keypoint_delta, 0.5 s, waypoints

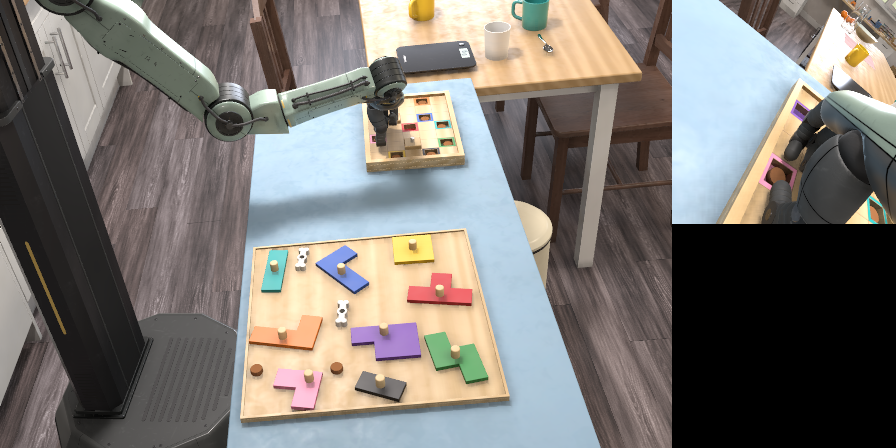R 15 1027 1642, 0 100 2, -3 -2 100, 14, tips 22 33 129, 23 80 131, 8 52 89, -13 49 80. Base. Camera 1848, -5 61 79, 100 9 0

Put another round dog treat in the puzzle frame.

R490449438495499496508499505t500499500i500500500m500500499r500500500
